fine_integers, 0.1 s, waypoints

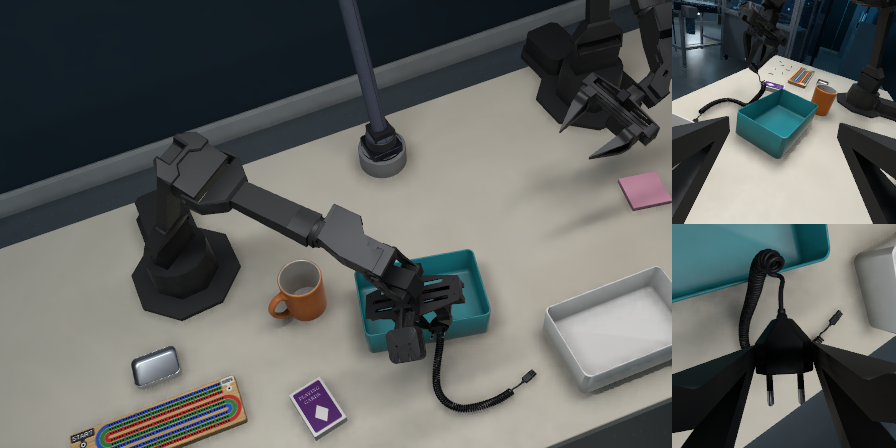R 472 -133 157, 14 34 -93, 45 82 36, 34. L 324 224 237, 17 -96 -20, -96 -21 17, 66. Camera 979 -402 1214, -58 16 -80, 42 90 -12
47189,-13348,15654,7403,29433,5685,3379,32358,22428,23683,15756,-10970,11040,6600

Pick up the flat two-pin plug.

46845,-13335,17932,5349,29291,5771,2429,32439,22286,23839,15739,-10924,11065,6600
